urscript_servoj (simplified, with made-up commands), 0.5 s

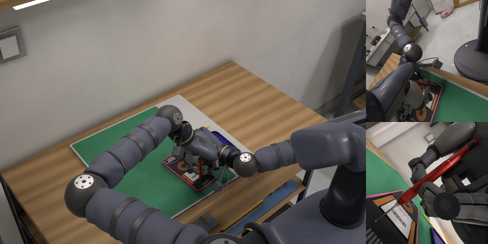R joints 68 24 -96 101 -26 -50 85, 608 68 836, 73 24 -64, 46 51 73, 0, tips 35 65 102, 20 42 63, 5 40 64, -10 38 59, -22 37 55. L joints 87 38 -89 97 115 -69 -54, 469 72 852, 0 6 -100, 31 95 5, 0, tips 17 -34 107, 19 -54 108, 7 -45 63, -10 -43 56, -22 -42 51. Torso joints 568. Base. Camera -283 470 1796, 69 -31 -66, -39 -92 2
right: servoj([1.1915, 0.4201, -1.6805, 1.7676, -0.4577, -0.8740, 1.4822])
right: rq_move(255)
right: set_thumb([0.035, 0.065, 0.102])
right: set_index([0.020, 0.042, 0.063])
right: set_middle([0.005, 0.040, 0.064])
right: set_ring([-0.010, 0.038, 0.059])
right: set_little([-0.022, 0.037, 0.055])
left: servoj([1.5193, 0.6632, -1.5519, 1.7016, 2.0110, -1.2025, -0.9377])
left: rq_move(255)
left: set_thumb([0.017, -0.034, 0.107])
left: set_index([0.019, -0.054, 0.108])
left: set_middle([0.007, -0.045, 0.063])
left: set_ring([-0.010, -0.043, 0.056])
left: set_little([-0.022, -0.042, 0.051])
set_torso([0.568])
set_base([0.000, 0.000, 0.0000])

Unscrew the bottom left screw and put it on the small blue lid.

right: servoj([1.1933, 0.4197, -1.6807, 1.7686, -0.4539, -0.8767, 1.4798])
right: set_index([0.020, 0.042, 0.064])
left: servoj([1.5745, 0.7462, -1.6338, 1.8422, 1.8615, -0.9898, -0.5185])
left: set_thumb([0.017, -0.038, 0.104])
left: set_index([0.020, -0.047, 0.104])
left: set_middle([0.007, -0.045, 0.064])
left: set_ring([-0.010, -0.043, 0.057])
left: set_little([-0.022, -0.042, 0.052])
set_base([0.000, 0.000, -0.0001])
